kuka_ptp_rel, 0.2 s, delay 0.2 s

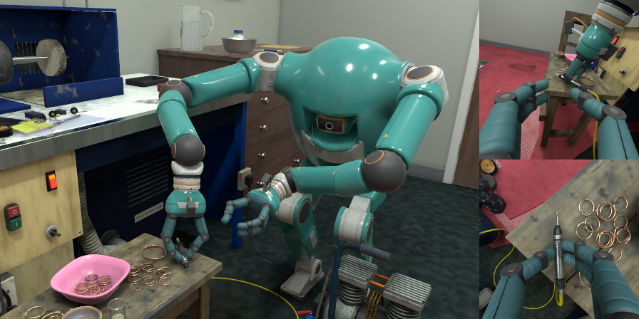R joints 112 54 -77 80 75 -63 94, 691 -126 478, 25 13 -96, 75 -65 10, 8, tips 0 -13 144, 12 11 146, -12 13 146. L joints 107 25 -102 105 -16 -101 -149, 568 -69 520, 97 -14 -20, -11 -98 15, 32, tips 0 25 145, 12 -24 147, -12 -24 147. Torso joints 137. Camera 1327 409 996, -80 -50 -33, -54 84 3

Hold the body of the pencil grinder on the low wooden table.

R: PTP_REL {A1 -0.05, A2 -0.62, A3 0.08, A4 1.57, A5 -2.68, A6 -1.79, A7 9.31}
R: GRIP(0.0)
L: GRIP(31.9)
